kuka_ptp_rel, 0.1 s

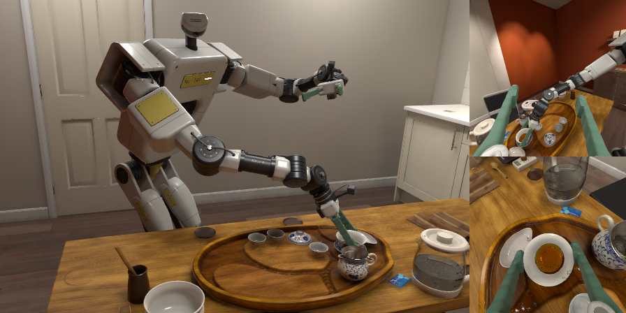R joints 80 6 -54 49 -32 -41 -115, 818 -75 78, 58 17 -80, 28 -96 0, 100. L joints 86 51 -43 96 -46 43 -131, 603 158 516, 4 -100 -7, -97 -2 -25, 124. Torso joints 469. Camera 1026 -1272 711, -46 84 -30, 87 49 2

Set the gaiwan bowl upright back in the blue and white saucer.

R: PTP_REL {A1 -0.01, A2 0.10, A3 -0.08, A4 0.03, A5 -0.02, A6 0.22, A7 -0.16}
R: GRIP(90.7)
